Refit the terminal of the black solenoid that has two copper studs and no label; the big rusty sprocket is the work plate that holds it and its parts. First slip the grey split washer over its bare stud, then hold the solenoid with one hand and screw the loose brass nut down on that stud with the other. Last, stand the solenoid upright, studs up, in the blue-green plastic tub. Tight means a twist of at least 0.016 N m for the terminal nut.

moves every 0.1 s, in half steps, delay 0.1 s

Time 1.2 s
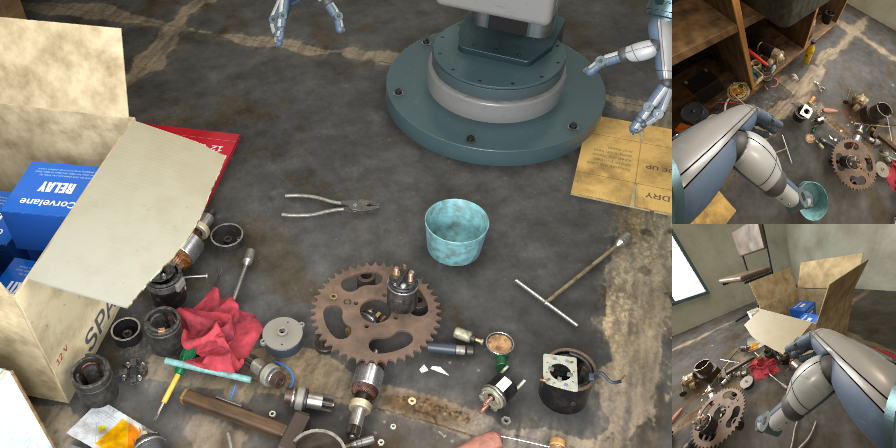C544 R490686562522565427403504475093t515490622i521603619m504605623r487605619l472601598e475672684 L611681499429570497448450569093t515510622i521397619m504395623r487394619l472398598e695662573

hold
R500504500 L500504500
R500516500e500516500 L500516500e500516500
R500534500e500534500 L500534500e500534500
R500546500e500544500 L500546500e500544500
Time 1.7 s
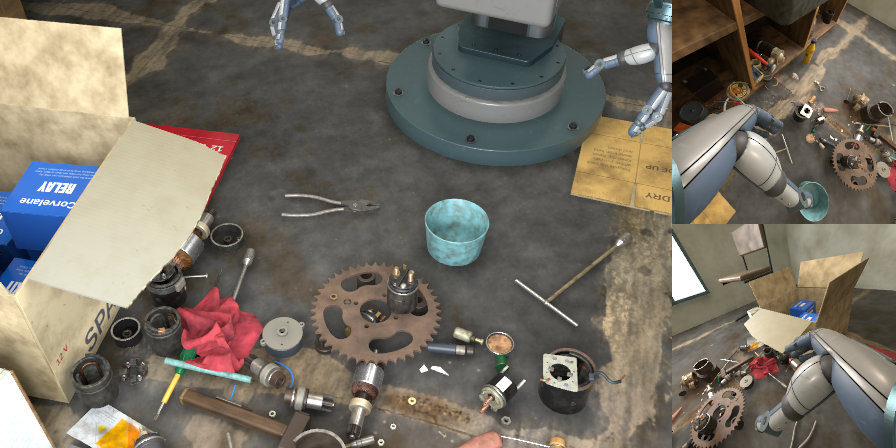C544 R490689562522565427403504475093t515490622i521603619m504605623r487605619l472601598e475673684 L611684499429570497448450569093t515510622i521397619m504395623r487394619l472398598e695664573

R500554500e500546503 L500554500e502548501
R500548500e500542500 L500548500e502544501
R500540500e500540500 L500540500e500540500
R500536500e500540500 L500536500e500538500
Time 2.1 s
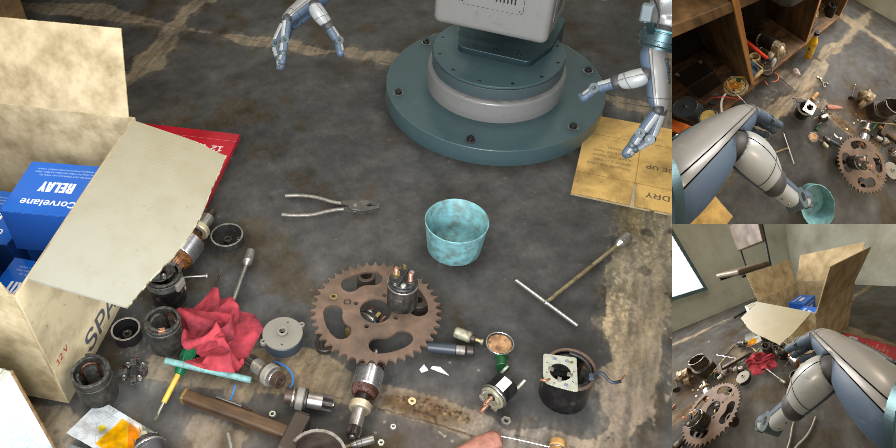C544 R490699562522565427403504475093t515490622i521603619m504605623r487605619l472601598e475683685 L611694499429570497448450569093t515510622i521397619m504395623r487394619l472398598e695674573

R500540500e500542500 L500540500e500540500
R500542500e500542500 L500540500e500542500
R500534500e500540500 L500534500e498540499
R500520500e500530497 L500522500e498528499
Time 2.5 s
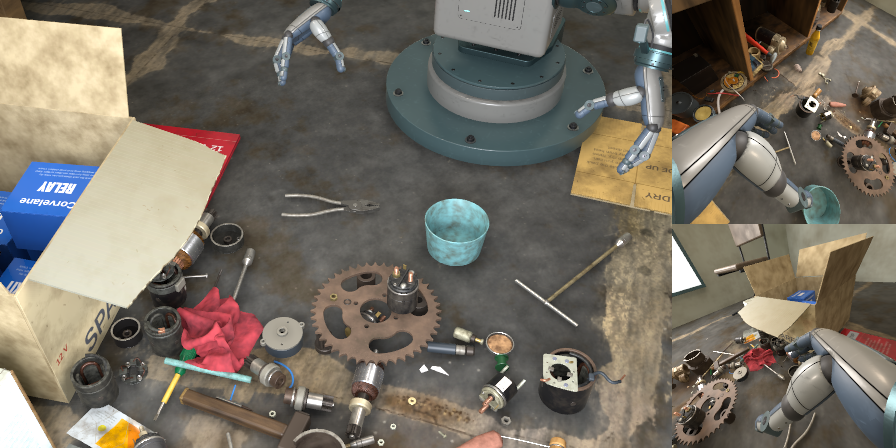C544 R490708562522565427403504475093t515490622i521603619m504605623r487605619l472601598e475692685 L611703499429570497448450569093t515510622i521397619m504395623r487394619l472398598e695683573

L500508500
hold
hold
hold
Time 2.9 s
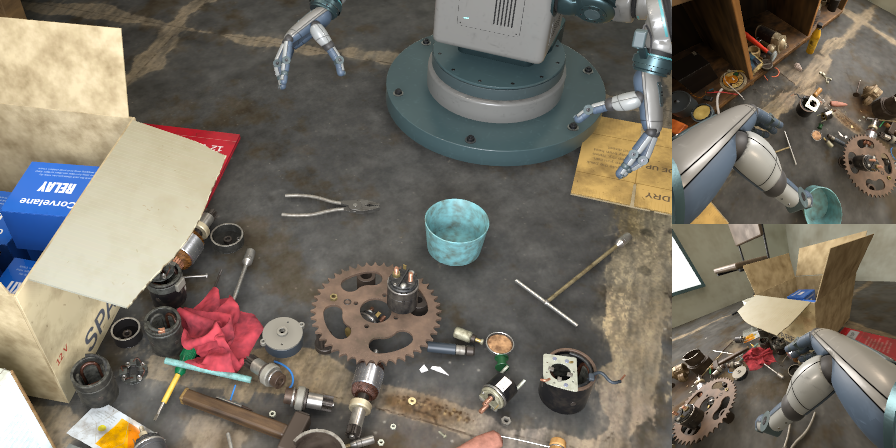C544 R490710562522565427403504475093t515490622i521603619m504605623r487605619l472601598e475695684 L611704499429570497448450569093t515510622i521397619m504395623r487394619l472398598e695686573

hold
hold
Ri498500500m500487501r500495501l500499500
Ri496500500m500463495r500474502l501486506
Ri495500500m501442477r501442488l504458504
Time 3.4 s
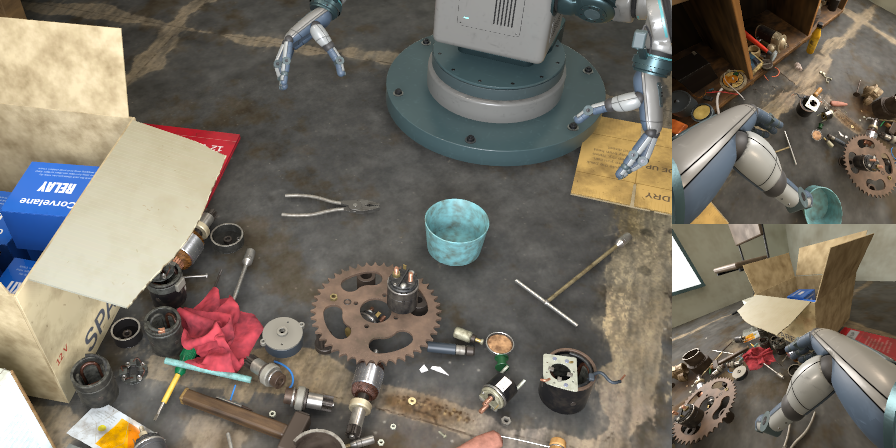C544 R490710562522565427403504475093t515490622i520603619m504598624r487602620l472600599e475695684 L611704499429570497448450569093t515510622i521397619m504395623r487394619l472398598e695686573

Rm502449467r503437465l508440486
Rm502469470r504456462l508449469
Rr503482470l506472471
Rm501496493l503493484
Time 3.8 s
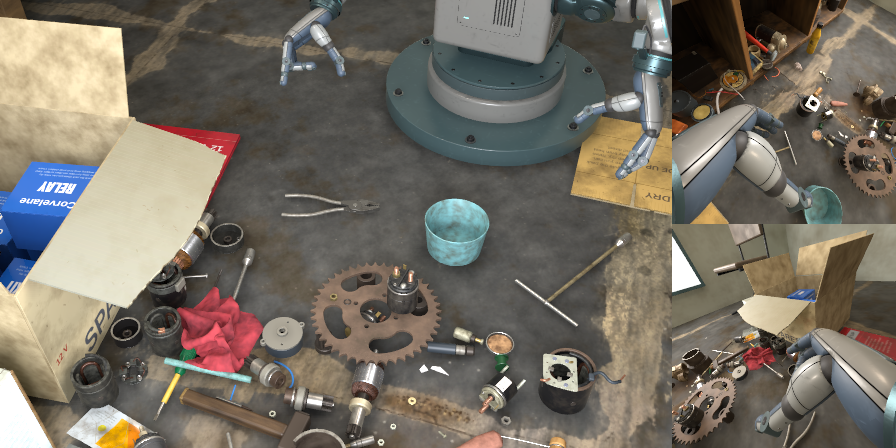C544 R490710562522565427403504475066t515490622i516603619m506539591r491534588l479537583e475695684 L611705499429570497448450569093t515510622i521397619m504395623r487394619l472398598e695686573

Rl502498494
R494498491497502500500t500511500i499491503r500500497l502499496 L497504498t500497500i500501500m500501500r500505500l500503502
R484496471492504501500t500512500i499489503r500500498 L488510496496502502500t500486502i500506502m500504501
R473494448484506501500t500511500i499489503 L480518493495506504500t500496501i500502501m500501500
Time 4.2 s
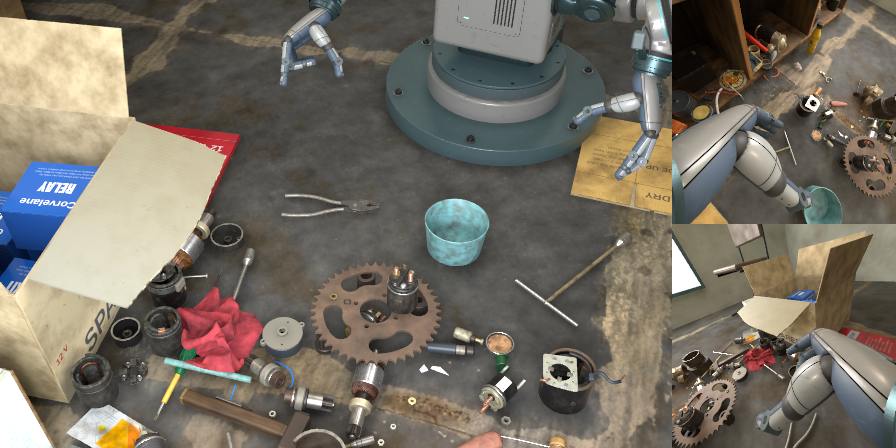C544 R489709561521564426403503476057t515496622i515599620m507537587r491532579l481533572e475695684 L611705499429570497448450569093t515508622i521397619m504396623r488397620l472400599e695686573

R463490428479508502500t500508497i500491497 L473524490491508506500t500485502i500507502m500505501
R463492416475506504500t500511488i500488487 L467528488488508506500t500503499i500499500m500499500
R468496405472502504500t500510487i501489484 L462534484488510506500t500490500i500505501m500503500
R475500399472498504500t501510488i502491487 L459536482487510508500t500508498i500498499m500501499
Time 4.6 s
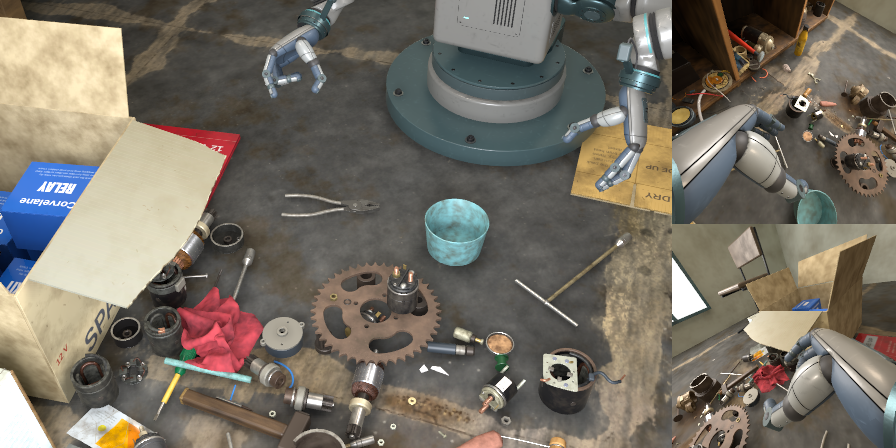C544 R481707544516552416402498480034t515510615i515583615m507537587r491532579l482532571e473690674 L604710496426567496454454576084t515499624i521402621m504398624r488399619l472402600e695687572

R486506398472492504500t502511492i502490494 L457538484486510509500t500498500i500503501m500501500
R500516398476484505500t502511495i502490498 L457538484486510509500t500508499i500497500
R512524402481480506500t500504499i500498499 L457538484487510508500t500505499
R524534406486476505500t500508497i501493497m500499497r500499497l501500497e506522425 L456540482487512508500m500500499
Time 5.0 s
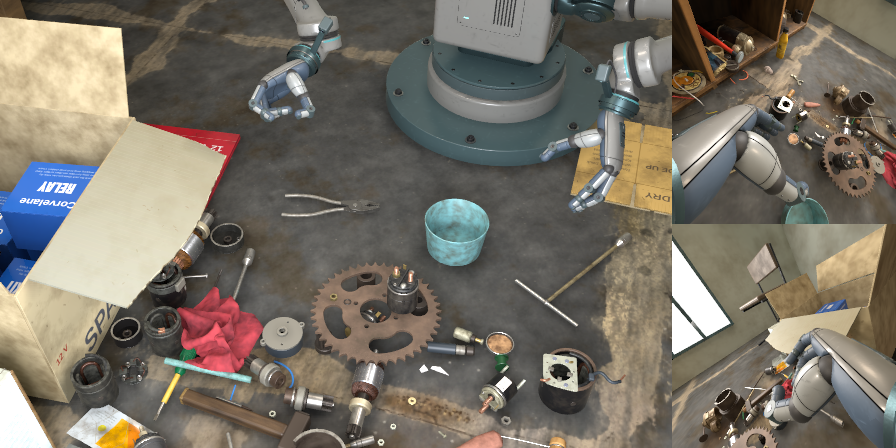C544 R479709522523537410404490472016t517523605i517571605m507536587r491532579l482532571e472687657 L595718492422562496463459584085t515501623i521402621m504399623r487399619l472402600e692686570

R534546416494472505500t500503499i500497500m499500500r500500499l501500500e509528430 L459538482487512508500
R544554423500468503500e514524431 L459538482486510509500
R549560429508468503500t500500499i500498500m500500501l500500501e518520431 L457538481486510509500
R549566439512470504500t500507497i501491496m501499497r500499497l501500497 L456536482487510508500
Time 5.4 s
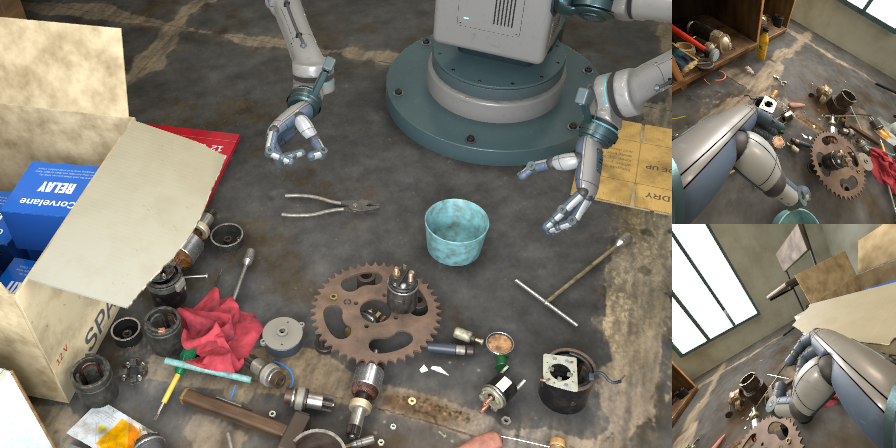C544 R488719504541536416413487452011t517526604i518568605m506536587r491532578l482532570e474692641 L585727489418557497473466590089t515505622i521401620m504400622r487399619l472402600e688685565

R549572449516472505500t500500499i500498500m501500500r500499500l501500500 L457538481487510508500
R551574458522474507500t500499501i499503501m500501501r500500501l500500501 L457536481486510509500
R549576464526476509500 L460538480486510509500
R544576468527480510500 L460536480487510508500
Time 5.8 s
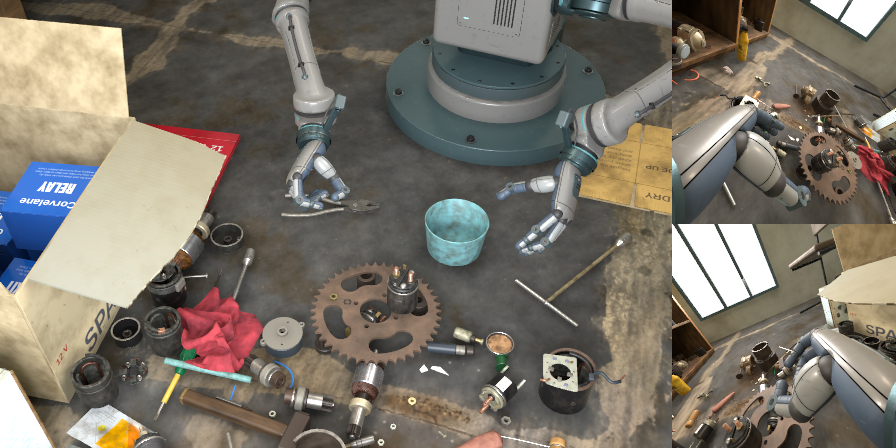C544 R499735494555549432426492434009t517528603i518567605m507536586r492531578l482532570e480692627 L575735485415552498482474595089t515505622i521401620m504400622r487399619l472402600e682685559

R540578472529484511500 L457538481487510508500
R534574478532488514500 L457536481486510509500
R527576480533492516500 L457540481487510508500
R520568480529498521500 L457536481487510508500
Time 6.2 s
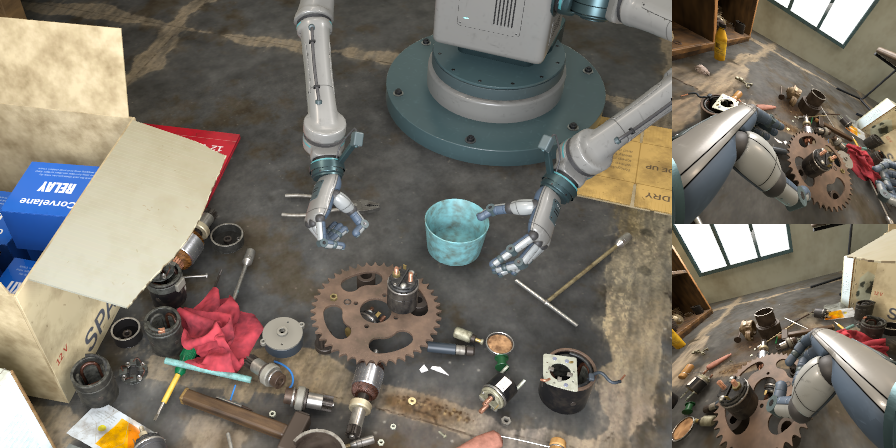C544 R507753489556567452434502425010t517527604i517568605m506537587r492531578l481532570e494683610 L566743481412547501492483598089t515505622i521401620m504400622r487399619l472402600e674690553

R516568482527502525500 L457536481487510508500
R511554481521504523500 L461534482487508508500
R509544484517504520500 L463532483487508508500
R507532488513506519500 L469528485488506506500
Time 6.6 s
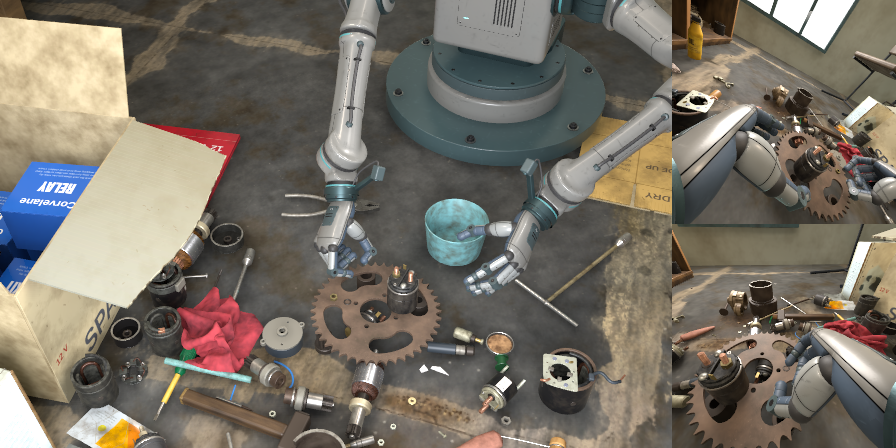C544 R508765485544582464432504427010t517527604i517568605m506537587r492531578l481532570e518683595 L556751477410542504500492600089t515505622i521401620m504400622r487399619l472402600e667702549

R504524488507506518500 L475522487491504506500
R504520488505506514500 L480516490494504505500
R504516488505506514500 L483514493495504504500
R504510491503504510500 L489510495
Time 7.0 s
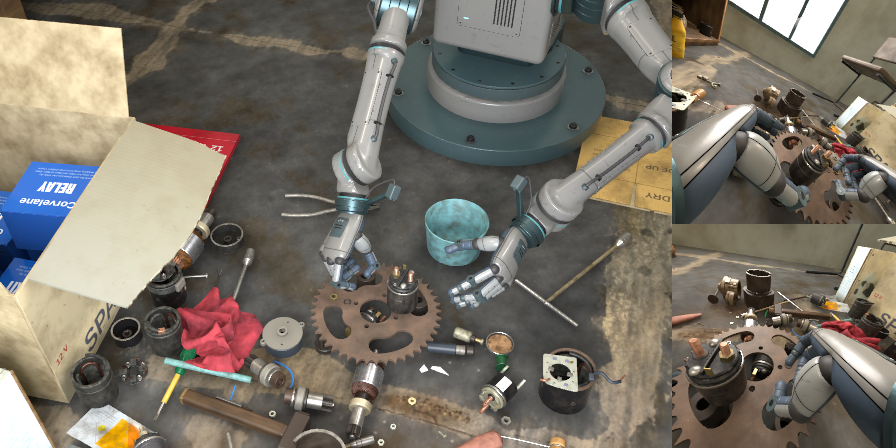C544 R509770482532589467429500430010t517527604i517568605m506537587r492531578l481532570e532689590 L551755475408539505505499600089t515505622i521401620m504400622r487399619l472402600e662713548

R502504497501502506500
hold
hold
hold
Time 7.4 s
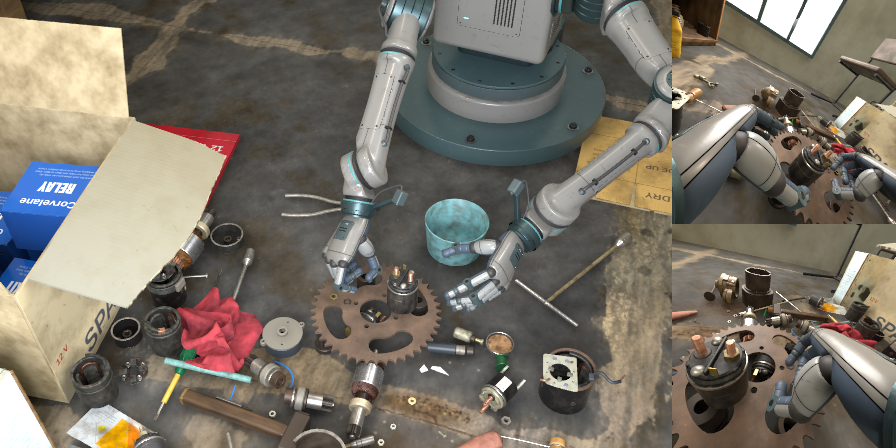C544 R509770481528590467428497431010t517527604i517568605m506537587r492531578l481532570e536692589 L550756474408539505505499600089t515505622i521401620m504400622r487399619l472402600e660715548

hold
R498502499
R495502496498502499500
R491502496
R491502496498504499500
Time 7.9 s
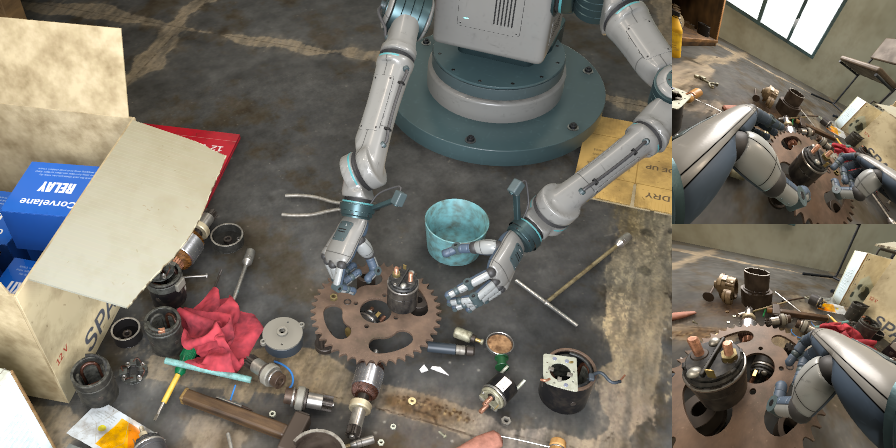C544 R508771481529590466428497431010t517527604i517568605m506537587r492531578l481532570e536693589 L550756474408539505505499600089t515505622i521401620m504400622r487399619l472402600e660715548

R492502494
R492504494498502499500
R489504495498502499500
R489504495500504500500
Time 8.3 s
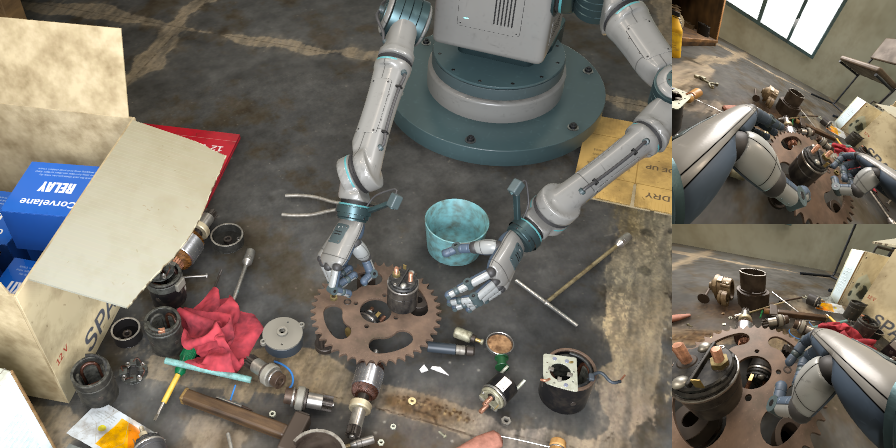C544 R506771480529589465426497433010t517527604i517568605m506537587r492531578l481532570e535696589 L550756474408539505505499600089t515505622i521401620m504400622r487399619l472402600e660715548

R490504493500504500500
R492506494498502499500
R491504496498502499500
R490504493498504499500
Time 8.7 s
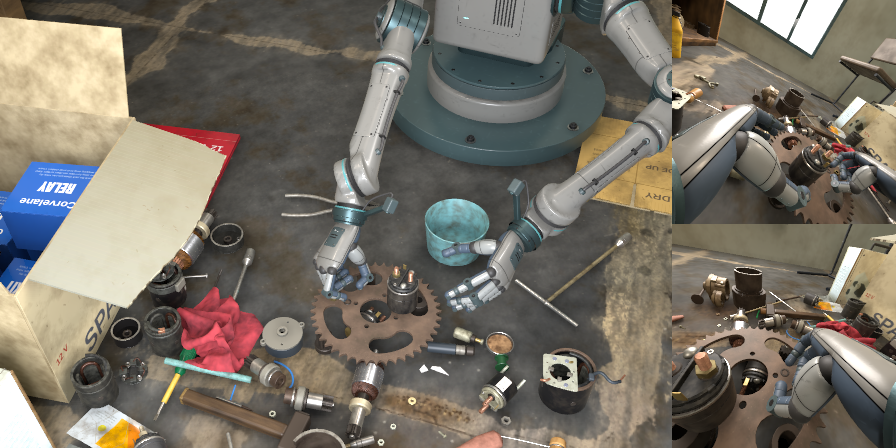C544 R504772478528589464425497434010t517527604i517568605m506537587r492531578l481532570e534700589 L550756474408539505505499600089t515505622i521401620m504400622r487399619l472402600e660715548

R490506493
R491508496498502499500
R492506497498502499500
R495504496
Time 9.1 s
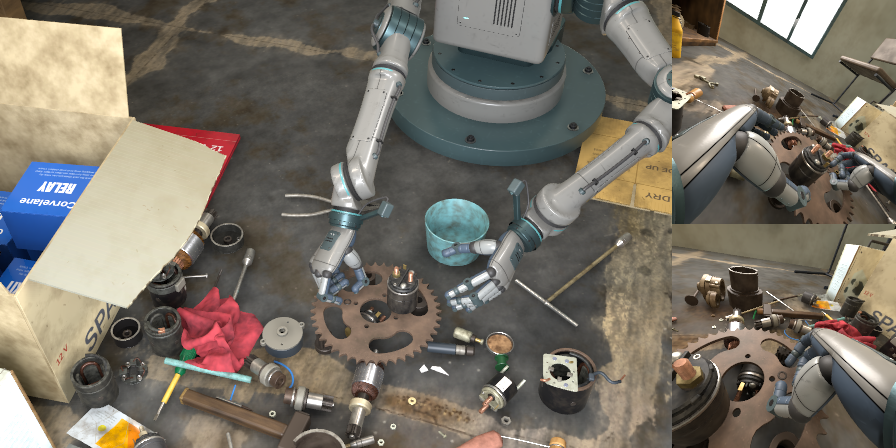C544 R502773477528588463423497436010t517527604i517568605m506537587r492531578l481532570e532704589 L550756474408539505505499600089t515505622i521401620m504400622r487399619l472402600e660715548

R498504499
R500504500
R500504500
R500506500
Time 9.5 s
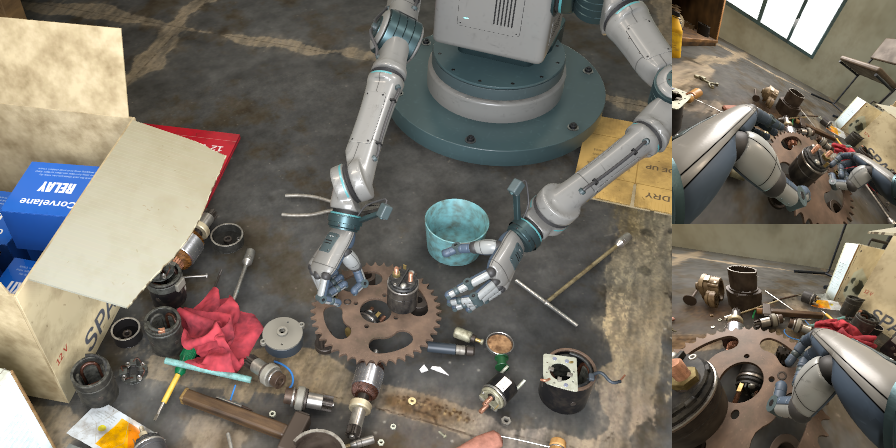C544 R502774477528588462423497436010t517527604i517568605m506537587r492531578l481532570e531706590 L550756474408539505505499600089t515505622i521401620m504400622r487399619l472402600e660715548

R500506500
R500506500
R500506500
R500500500i500500501
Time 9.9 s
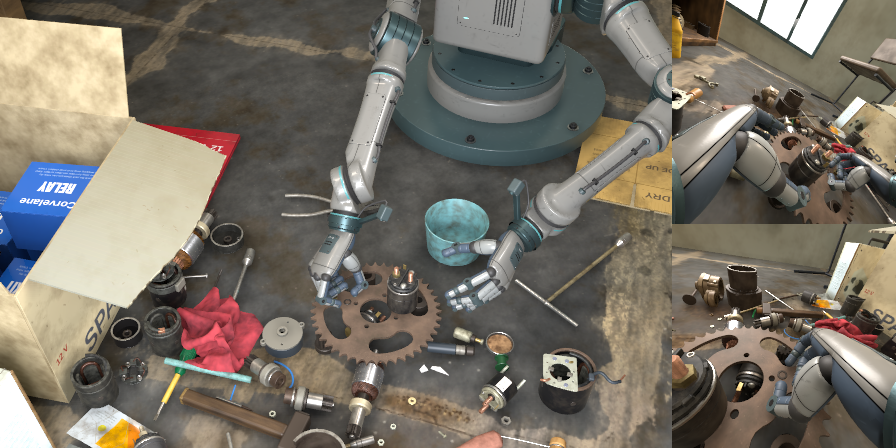C544 R502775476528588462423497436010t517527604i518568605m506537587r492531578l481532570e531708590 L550756474408539505505499600089t515505622i521401620m504400622r487399619l472402600e660715548

hold
hold
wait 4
R501502498
R502502497i499501500
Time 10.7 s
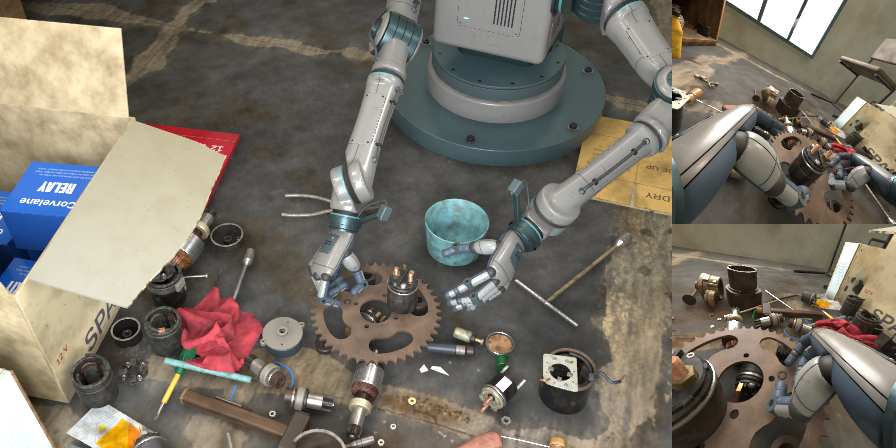C544 R502775476528588462423497436010t517527604i518568605m506537587r492531578l481532570e531708590 L550756474408539505505499600089t515505622i521401620m504400622r487399619l472402600e660715548

hold
R503502500
hold
hold
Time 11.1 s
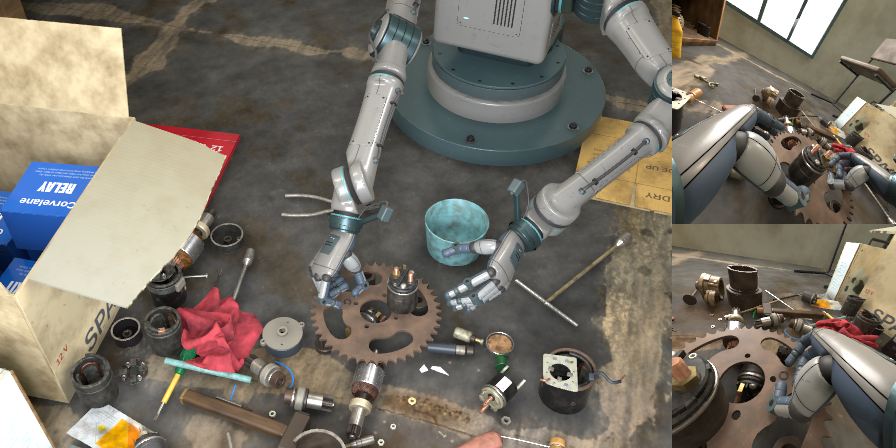C544 R503775476528588462423497436010t517527604i517568605m506537587r492531578l481532570e531709590 L550756474408539505505499600089t515505622i521401620m504400622r487399619l472402600e660715548

R500504500
Rt500505500i500496500
hold
Ri500496500
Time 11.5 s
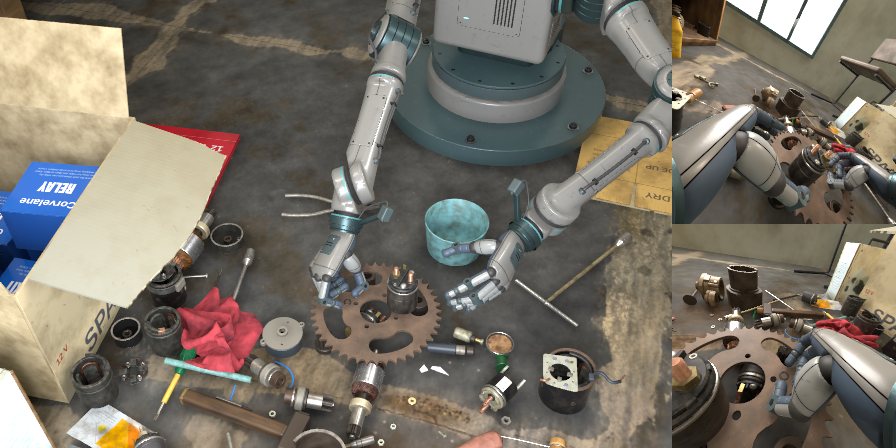C544 R503775476528588462423497436007t517529604i518567605m506537587r492531578l481532570e530709590 L550756474408539505505499600089t515505622i521401620m504400622r487399619l472402600e660715548

Ri501495499
Rt500501500
Rt500502500i501496499
Rt500503501i501496500
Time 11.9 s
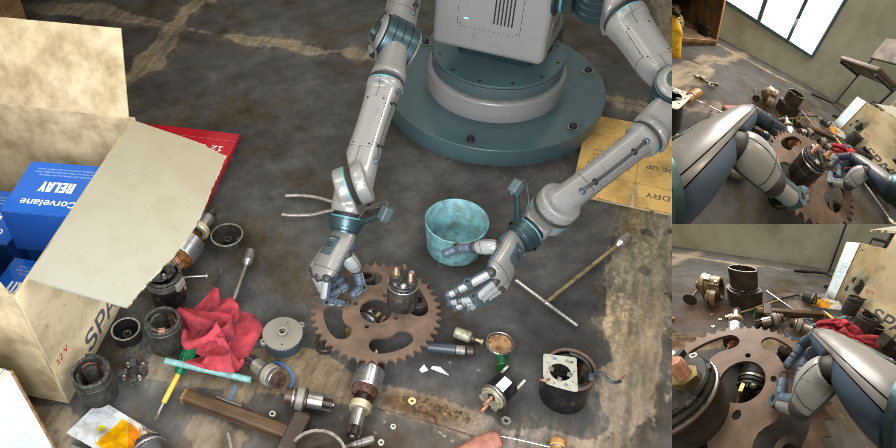C544 R503775476528588462423497436002t518532603i519561604m506537587r492531578l481532570e530710590 L550756474408539505505499600089t515505622i521401620m504400622r487399619l472402600e660715548

Rt499503501i500496500
Rt499503500i500496499
R500504500t499503500i500495499
Rt500500499i501498498r500500499
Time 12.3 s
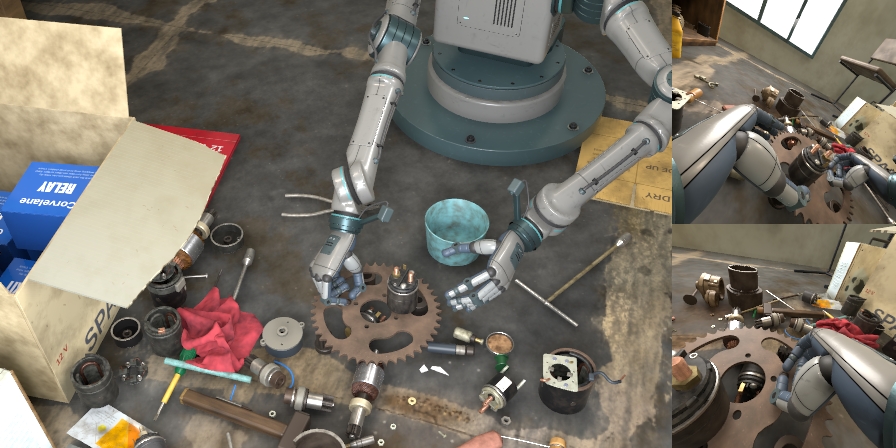C544 R503775476528588462423497436000t518535604i519558604m506537587r492531578l481532570e530709590 L550756474408539505505499600089t515505622i521401620m504400622r487399619l472402600e660715548

R500504500t500503498i501496497m500498496r500499496l501500497
Rl502499496
Ri501495498m500498496r500499496
Rm500498496r500499496l502500496
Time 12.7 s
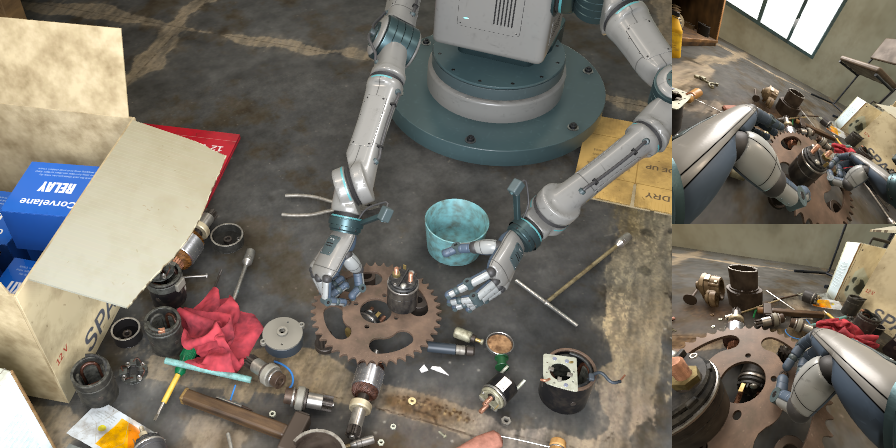C544 R503775476528588462423497436000t518536604i519558604m506535583r492531575l482531567e530710590 L550756474408539505505499600089t515505622i521401620m504400622r487399619l472402600e660715548

Rm500498496r500499496l502500496
Rm500499496r500499496l501500496
R500498500m500499496r500499496l501499496
R500488500m500499496r500499496l500500497
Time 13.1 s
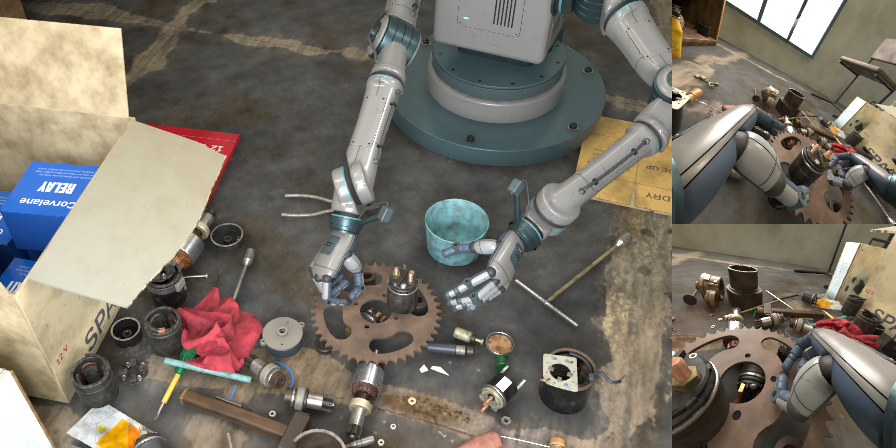C544 R503775476528588462423497436000t519536604i520558604m506533579r492529571l483531562e530710590 L550756474408539505505499600089t515505622i521401620m504400622r487399619l472402600e660715548

R501478498i500496497m500499496r500499496
R501472498t499501499m500500498r500500497l500501501
R500468500m500501501r500501499l500500503
R501456498m500501502r500501501
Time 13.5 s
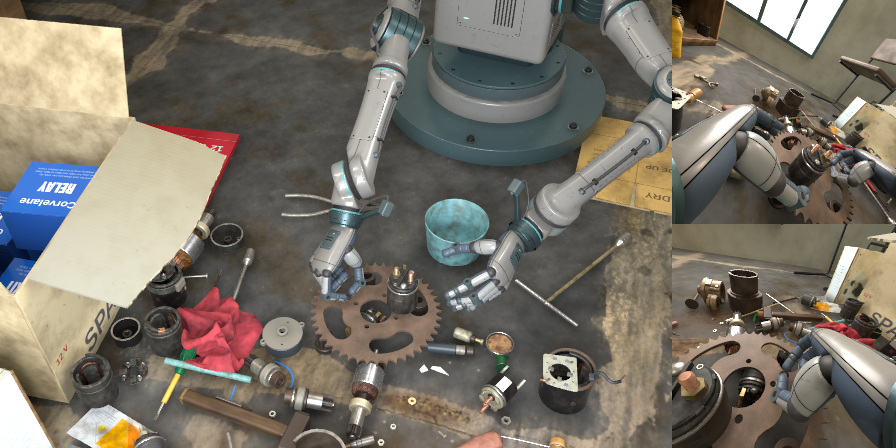C544 R503771476528588462423497436000t518536604i519558604m507532575r492529568l483531560e532705590 L550756474408539505505499600089t515505622i521401620m504400622r487399619l472402600e660715548

R503444500i501496498m500501502
R503432500
R503426500501498498500
R508434499498494496500
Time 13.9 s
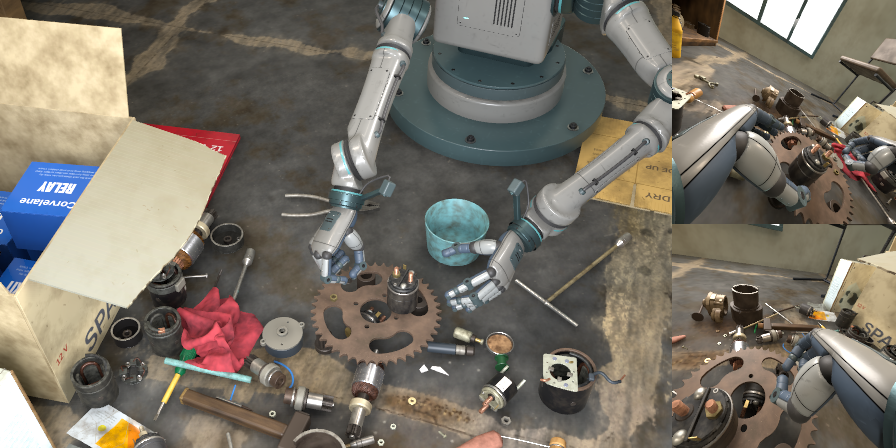C544 R503757476528588462423497436000t518536605i519558604m507533577r492530570l483531562e534694589 L550756474408539505505499600089t515505622i521401620m504400622r487399619l472402600e660715548

R517448497495488494500
R526470499493484490500
R532490501492480487500
R534498500491478486500
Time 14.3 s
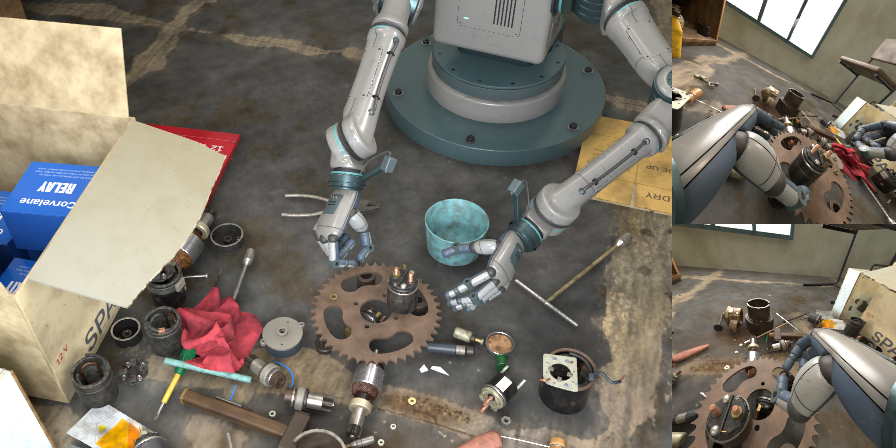C544 R508748476537585462429499429000t518536605i519558604m507534577r492530570l483531562e532685590 L550756474408539505505499600089t515505622i521401620m504400622r487399619l472402600e660715548

R534496498488478486500
R533496499489480487500
R533498499491480486500
R533498499491480486500
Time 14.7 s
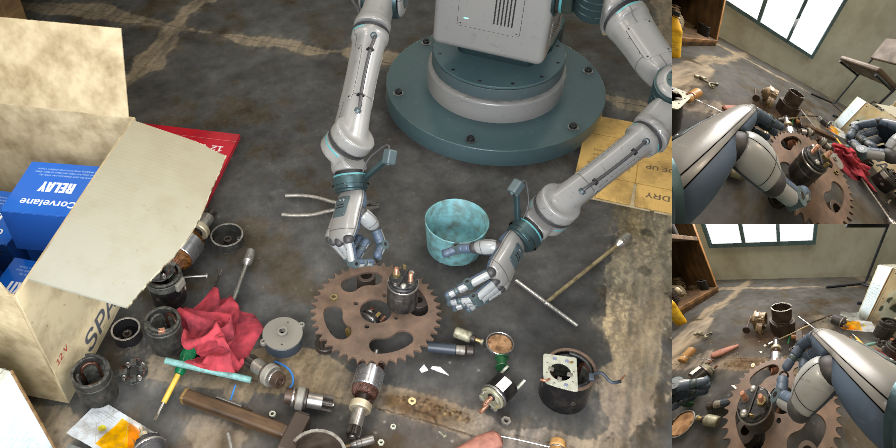C544 R516748476551578463442500419000t518536605i519558604m507534577r492530570l483531562e525683592 L550756474408539505505499600089t515505622i521401620m504400622r487399619l472402600e660715548

R533498499491478486500
R533498499489480487500
R530502500489482487500
R523502499491484488500
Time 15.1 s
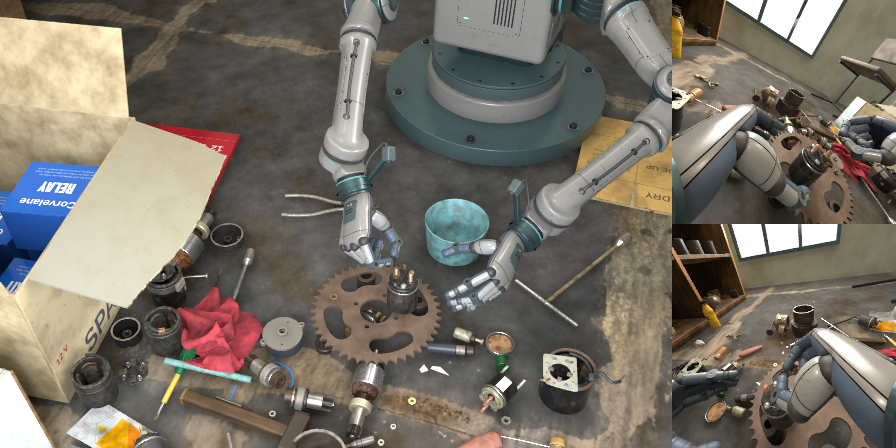C544 R525748475564569467456499410000t518536605i519558604m507534577r492530570l483531562e519688594 L550756474408539505505499600089t515505622i521401620m504400622r487399619l472402600e660715548

R514506501496488492500
R509514502496494495500
R507518500
hold
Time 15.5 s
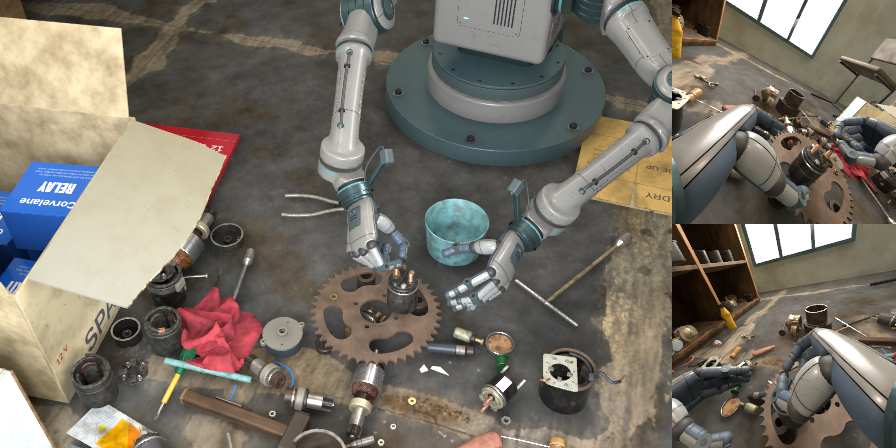C544 R528750476570564470462498407000t518536605i519558604m507534577r492530570l483531562e517694593 L550756474408539505505499600089t515505622i521401620m504400622r487399619l472402600e660715548

hold
R500500500
hold
Rt500502498i500497499m500500501r499500500l501501502
hold
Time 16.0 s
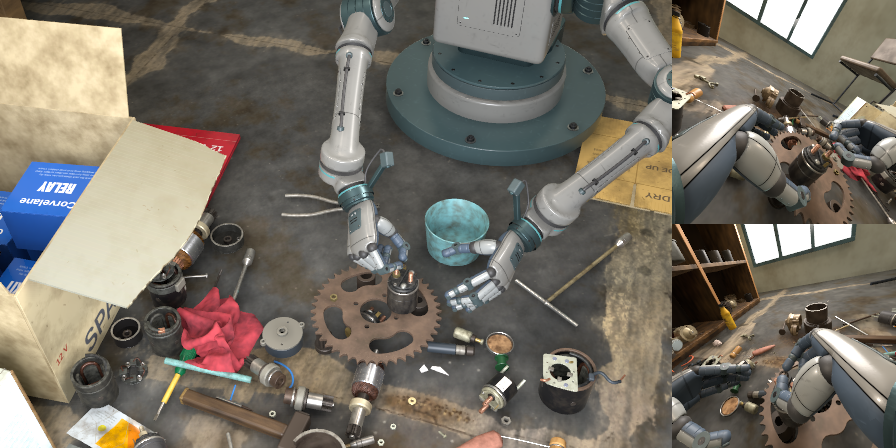C544 R528751476570564470462498407000t518536605i519558604m507534577r492530570l483531562e517695593 L550756474408539505505499600089t515505622i521401620m504400622r487399619l472402600e660715548

hold
R507508498
R512514494
R512514494
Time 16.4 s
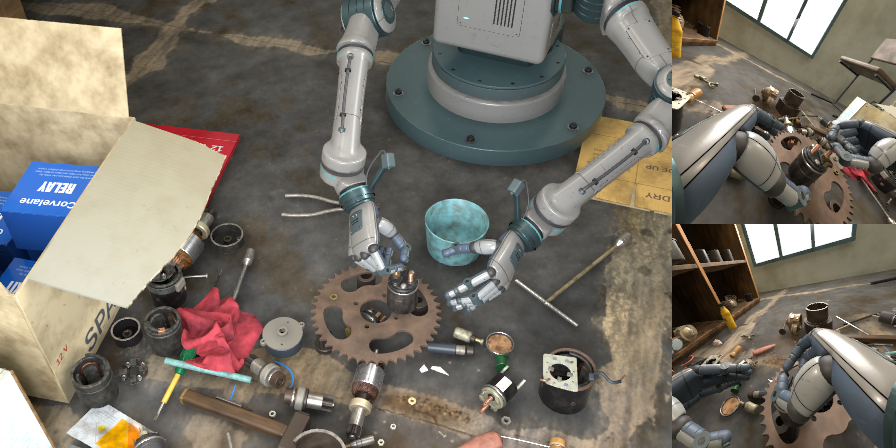C544 R530752475570564470462498407000t518536604i519558605m507533578r492530571l483531563e517696593 L550756474408539505505499600089t515505622i521401620m504400622r487399619l472402600e660715548

R508508496
R506504499
R504504501
hold
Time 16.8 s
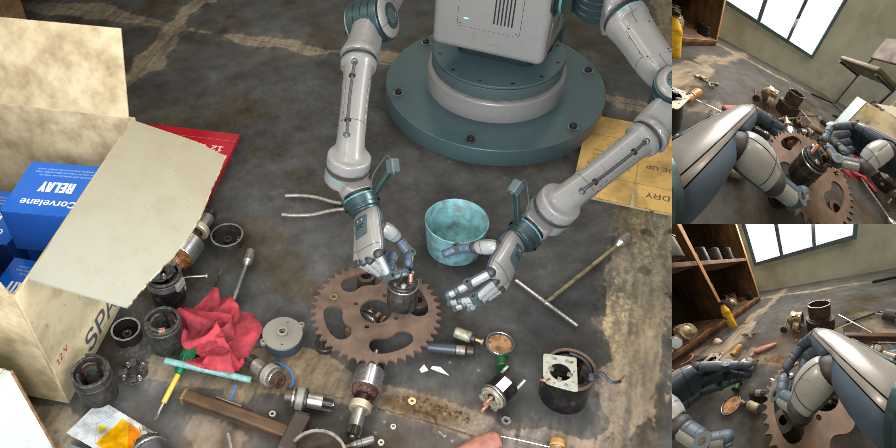C544 R531753475570564470462498407000t518536604i519558605m507533578r492530571l483531563e519698593 L550756474408539505505499600089t515505622i521401620m504400622r487399619l472402600e660715548

R501500498
hold
hold
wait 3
R500502500
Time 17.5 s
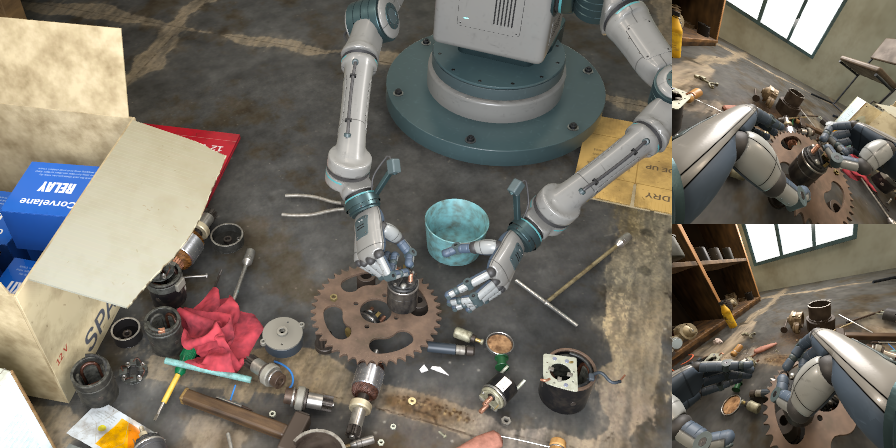C544 R531753474570564470462498407000t518536604i519558605m507533578r492530571l483531563e519698592 L550756474408539505505499600089t515505622i521401620m504400622r487399619l472402600e660715548

hold
R503502500
hold
hold
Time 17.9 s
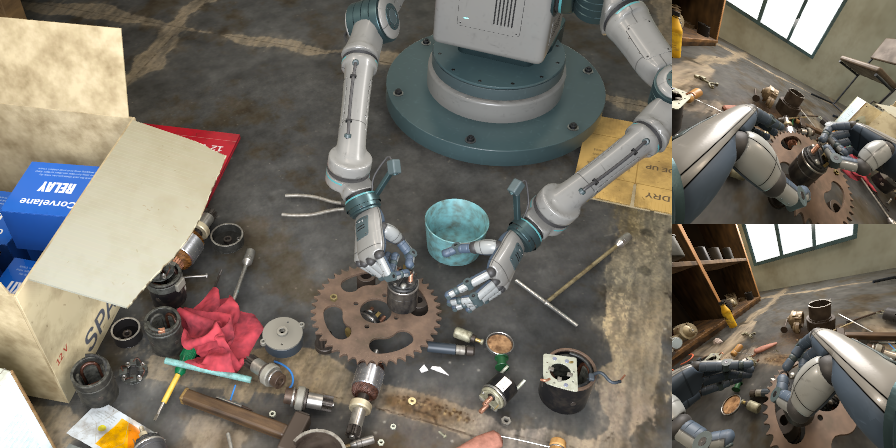C544 R532754474570564470462498407000t518536604i519558605m507533578r492530571l483531563e519699592 L550756474408539505505499600089t515505622i521401620m504400622r487399619l472402600e660715548

R501502498
hold
hold
hold
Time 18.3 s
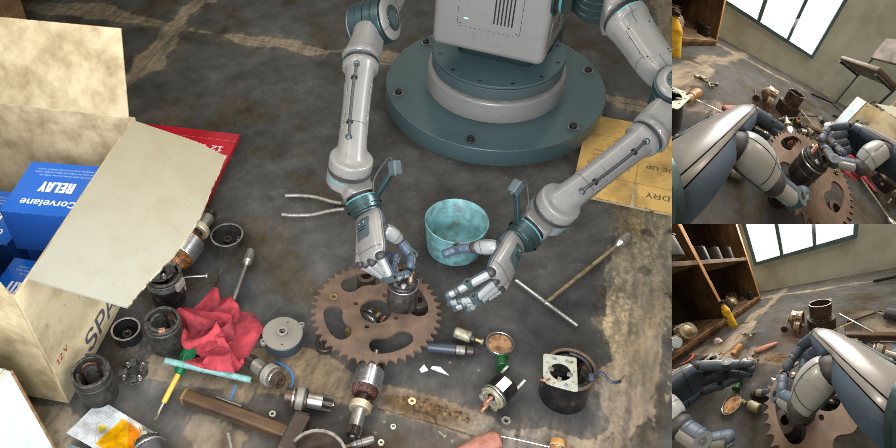C544 R532754474570564470462498407000t518536604i519558605m507533578r492530571l483531563e520699592 L550756474408539505505499600089t515505622i521401620m504400622r487399619l472402600e660715548

R500500500
hold
hold
hold
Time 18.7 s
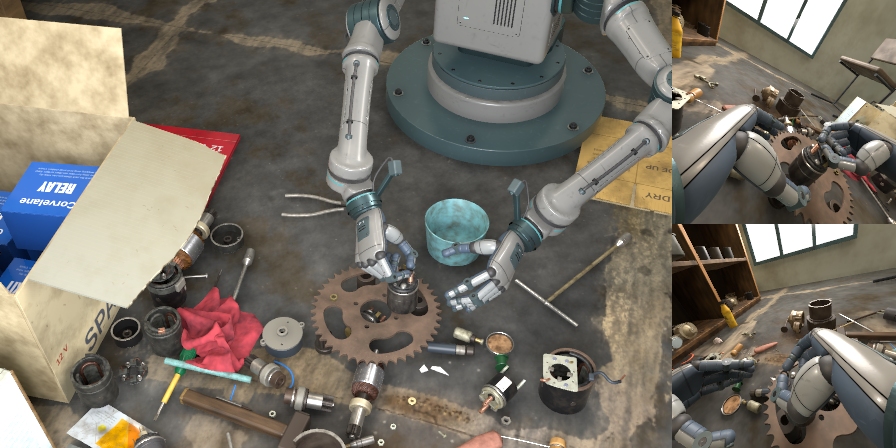C544 R532754474570564470462498407000t518536604i519558605m507533578r492530571l483531563e520699592 L550756474408539505505499600089t515505622i521401620m504400622r487399619l472402600e660715548

hold
hold
R503498500499500504500
R504496501499502512500
R504498501504502518500
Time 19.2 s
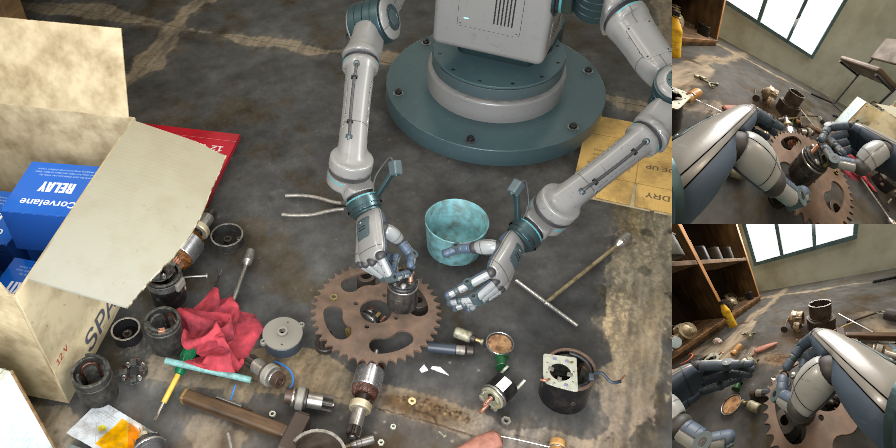C544 R532754474569565470462497407000t518536604i519558605m507533578r492530571l483531563e520699592 L550756474408539505505499600089t515505622i521401620m504400622r487399619l472402600e660715548

R504498501508500523500
R506500499509500524500
R504500498508500523500t499501498i501495497r500500499
R503500500505500514500
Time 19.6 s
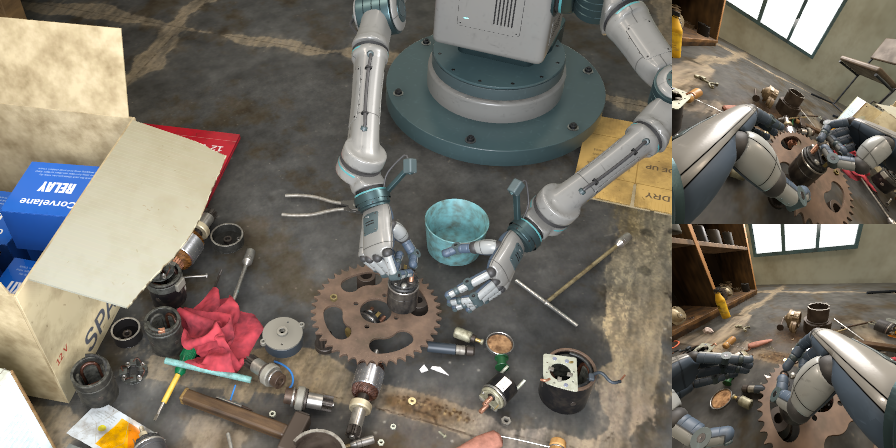C544 R532754474558577472462495408000t518536604i519559605m507533578r492530571l483531563e524693591 L550756474408539505505499600089t515505622i521401620m504400622r487399619l472402600e660715548

R502500501504500505500
R500500500
hold
hold
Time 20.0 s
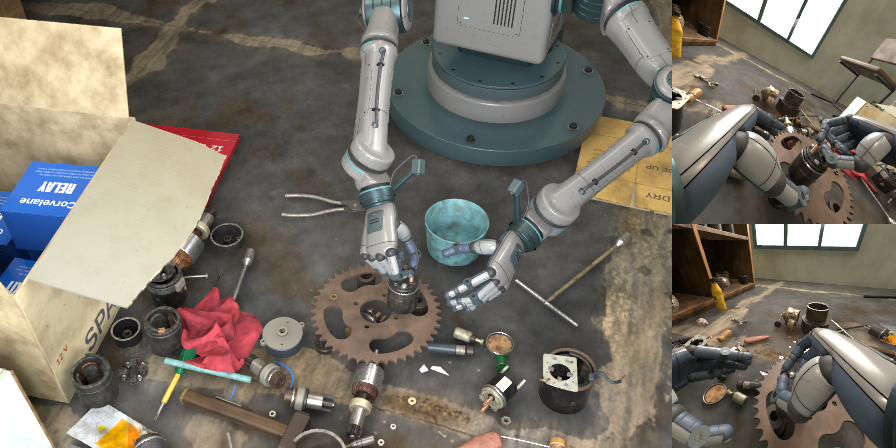C544 R532754474553581474462495408000t518536604i519558605m507533578r492530571l483531563e527691591 L550756474408539505505499600089t515505622i521401620m504400622r487399619l472402600e660715548

hold
hold
R503500500499500504500
R503500500500500510500
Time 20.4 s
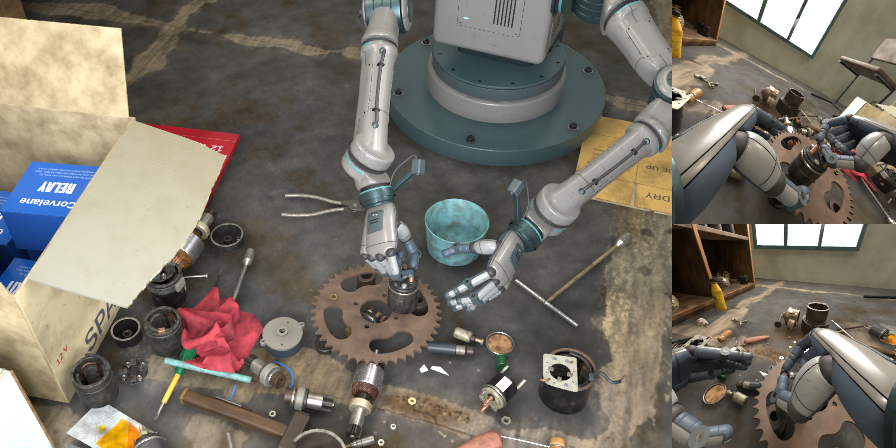C544 R532754474552581474462495408000t518536604i519558604m507533578r492530571l483531563e527691591 L550756474408539505505499600089t515505622i521401620m504400622r487399619l472402600e660715548

R503500500502500514500
R500500500505500514500
R503502500507500515500
R501502498505500514500
